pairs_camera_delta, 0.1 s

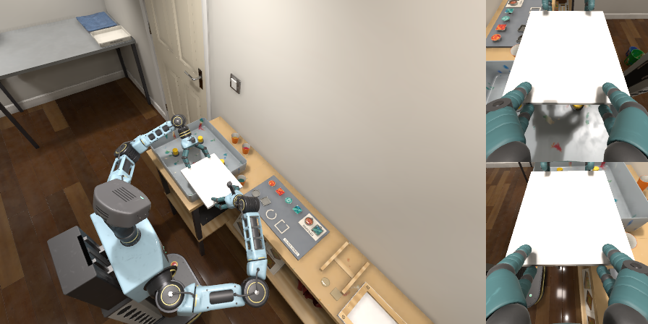R -84 161 1176, -49 -4 87, 79 -45 42, 100, tips 19 -58 131, 19 58 131, -19 54 132, -19 -56 132. L -235 -7 1287, 38 89 24, -79 45 -41, 100, tips 19 58 131, 19 -58 131, -19 -59 131, -19 58 131. Base. Camera 1174, 8 -60 -79

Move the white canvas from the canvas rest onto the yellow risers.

R: position x=-4 y=-4 z=+2 rotation rx=+0.8 ry=-0.1 rz=+0.3 grip=-1 thumb thumb_x=+0 thumb_y=+1 thumb_z=+0 index index_x=+0 index_y=+0 index_z=+0 middle middle_x=+0 middle_y=+3 middle_z=+0 ring ring_x=+0 ring_y=+2 ring_z=+1 | L: position x=+3 y=+4 z=-2 rotation rx=-0.7 ry=+0.2 rz=-0.2 thumb thumb_x=+0 thumb_y=+0 thumb_z=+0 index index_x=+0 index_y=+0 index_z=+0 middle middle_x=+0 middle_y=+2 middle_z=+1 ring ring_x=+0 ring_y=-2 ring_z=+1 | base forward=+0 left=+6 turn_left=+0.1
